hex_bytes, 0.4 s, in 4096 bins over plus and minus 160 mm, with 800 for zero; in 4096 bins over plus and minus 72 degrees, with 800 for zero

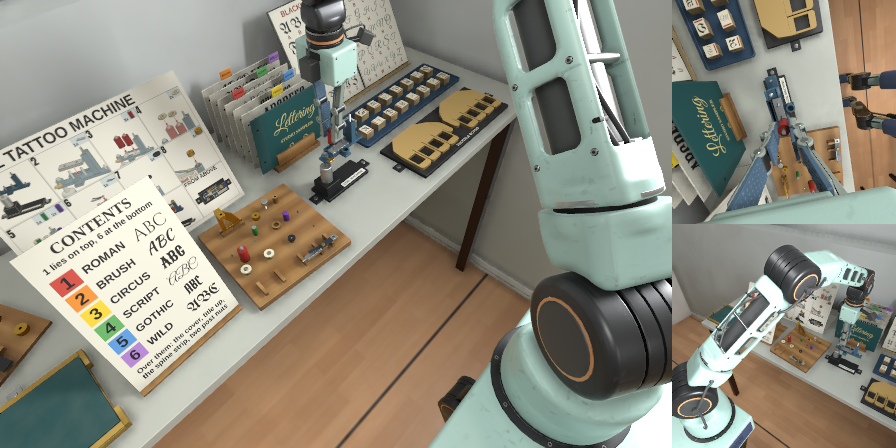R -37 519 694, 0 100 -1, 71 -1 -70, 18. Base. Camera 682, -4 76 65, 100 5 0

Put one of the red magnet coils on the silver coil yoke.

8417EE82D80C8017F8FFF800800800
